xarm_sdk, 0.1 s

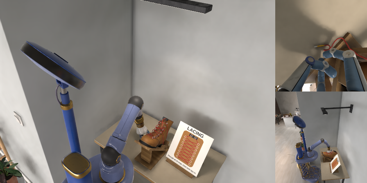R 511 79 821, 2 -32 -95, 9 -94 32, 21, tips 0 27 99, 12 7 133, -12 7 133. Base. Camera -517 -618 2174, 65 50 -57, 62 -79 2
arm.set_servo_cartesian([510.6, 79.5, 821.2, 161.6, 0.6, 5.0])
arm.set_gripper_position(123)
arm.move_thumb(0.0, 26.9, 98.8)
arm.move_index(12.2, 6.7, 132.6)
arm.move_middle(-12.0, 7.3, 132.9)
base.move(0.0, 0.0, 0.0)

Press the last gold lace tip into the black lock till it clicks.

arm.set_servo_cartesian([512.8, 80.5, 819.8, 163.1, 1.1, 7.5])
arm.move_thumb(0.0, 27.5, 99.3)
arm.move_index(12.0, 6.6, 132.4)
arm.move_middle(-11.8, 7.1, 132.7)
